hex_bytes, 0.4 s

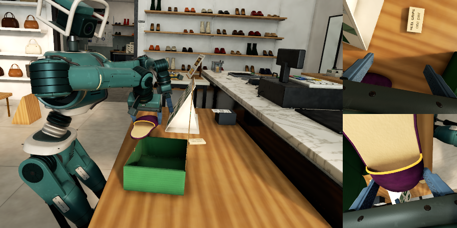R -79 288 960, 6 84 54, -99 0 11, 87. L 9 311 1277, 26 97 3, 9 0 -100, 100. Base. Camera 484, 1 26 96, 100 -5 0

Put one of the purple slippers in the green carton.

8916E09628008008003DF80080080080080080016A800800800
